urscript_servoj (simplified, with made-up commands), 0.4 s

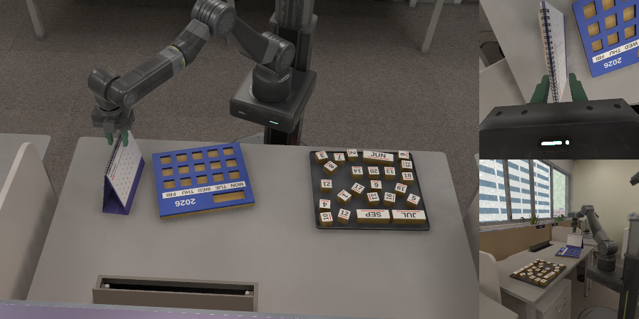R joints 17 51 39 0 89 -33, 679 -261 223, 1 0 -100, -28 96 0, 34. Torso joints 411. Base. Camera 1607 509 1448, -61 -25 -75, -39 92 1
servoj([0.3021, 0.8979, 0.6753, 0.0034, 1.5602, -0.5821])
rq_move(176)
set_torso([0.411])
set_base([0.000, 0.000, 0.0000])

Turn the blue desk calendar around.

servoj([0.3194, 0.9147, 0.6457, -0.0022, 1.5806, -0.5908])
